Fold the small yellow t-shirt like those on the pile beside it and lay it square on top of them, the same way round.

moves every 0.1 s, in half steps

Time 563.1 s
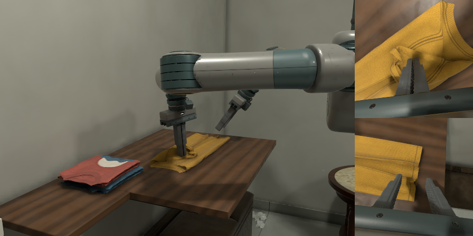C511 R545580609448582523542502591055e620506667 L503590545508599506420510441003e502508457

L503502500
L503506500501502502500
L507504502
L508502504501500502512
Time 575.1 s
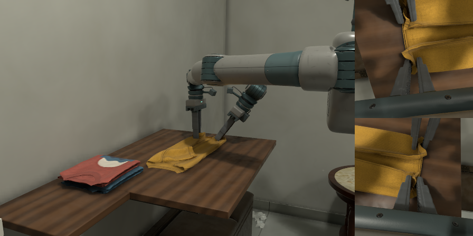C511 R543591605446581520541505591013e615517664 L521593615502600494456495410014e533512536

R497504487 L495504488
R497504490 L497504487
R497504490
R499504493 L498502491500500500495
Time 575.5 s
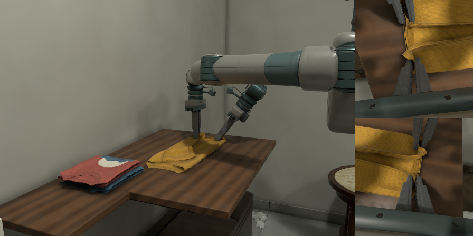C511 R542591603445581520541505591008e614517664 L520592614502600494456495410008e532511535

hold
hold
R502506496
L500504497
hold
hold
R502504496
hold
R502506496
hold
L500502497
hold
hold
L500504497
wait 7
L500502497
hold
L500504497
R502504496
hold
hold
R500506497 L500502497
hold
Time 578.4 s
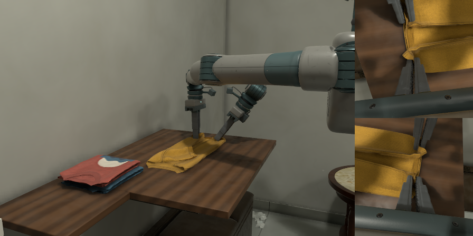C511 R542591603445581520541505591008e614517664 L520592614502600493456495410004e532511535

R502506496
L500504497
R502504496
hold
R502506496
hold
hold
hold
hold
hold
hold
hold
hold
hold
hold
L500502497
hold
hold
R502504496 L500504497
hold
hold
R500506497
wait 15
R500498497500500500500
hold
hold
hold
R500498497
hold
R500498497500500500495
hold
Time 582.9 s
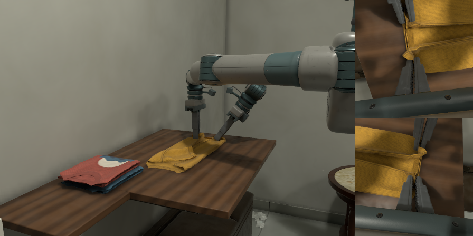C511 R542591603445581520541505591008e614517664 L520592614502600493456495410004e532511535

R500500497500500500503
hold
R502500499500500500495
R502498499500500500495
